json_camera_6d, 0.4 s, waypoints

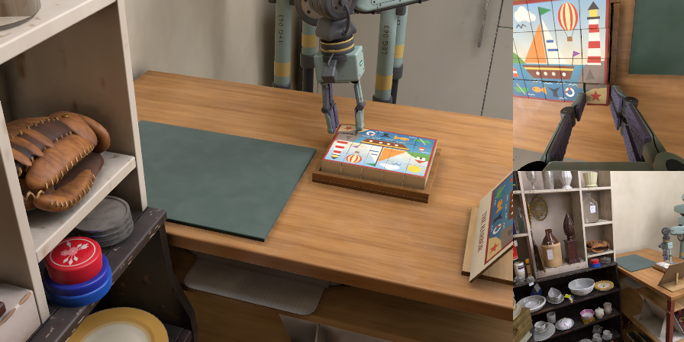R 179 -100 1314, 17 87 46, -92 -3 39, 41. Base. Camera 657, -1 -86 -52
{"arm": {"position": [0.179, -0.100, 1.314], "rotation": [-0.353, 0.485, -0.800, -0.921, -0.028, 0.390], "gripper": 0.041}, "base": [0.000, 0.000, 0.000]}

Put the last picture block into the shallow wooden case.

{"arm": {"position": [0.179, -0.105, 1.312], "rotation": [-0.353, 0.485, -0.800, -0.922, -0.035, 0.385], "gripper": 0.052}, "base": [0.000, 0.000, 0.000]}
